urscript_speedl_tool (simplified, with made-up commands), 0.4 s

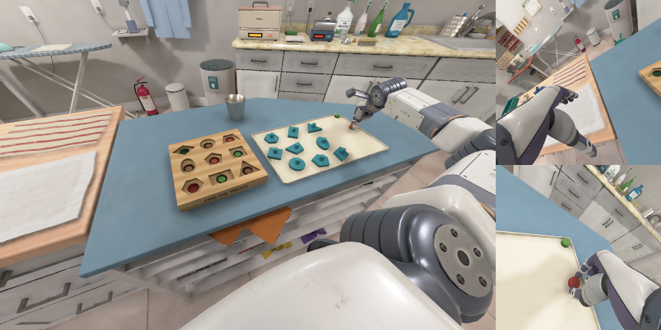R 482 425 648, 1 100 0, 36 0 93, 10, tips 15 29 124, 16 65 125, 7 44 70, -10 41 62, -21 39 56. L -438 139 203, 0 100 0, 54 0 -84, 96, tips 15 12 123, 21 -106 124, 4 -106 125, -13 -107 122, -28 -104 102. Base. Camera 1392, 0 73 68, 100 0 0

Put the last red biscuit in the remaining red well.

right: speedl(in_tool([0.074, -0.089, -0.126, 0.00, 0.00, -0.03]), a=5)
right: rq_move(255)
right: set_thumb([0.000, 0.000, 0.000])
right: set_index([0.000, 0.000, 0.000])
right: set_middle([0.000, 0.000, -0.008])
right: set_ring([-0.001, 0.001, -0.010])
right: set_little([-0.001, 0.002, -0.007])
left: speedl(in_tool([0.000, 0.000, 0.000, 0.00, 0.00, 0.00]), a=5)
left: rq_move(0)
left: set_thumb([0.000, 0.000, 0.000])
left: set_index([0.000, 0.000, 0.000])
left: set_middle([0.000, 0.000, 0.000])
left: set_ring([0.000, 0.000, 0.000])
left: set_little([0.000, 0.000, 0.000])
set_base([0.000, 0.000, 0.000])
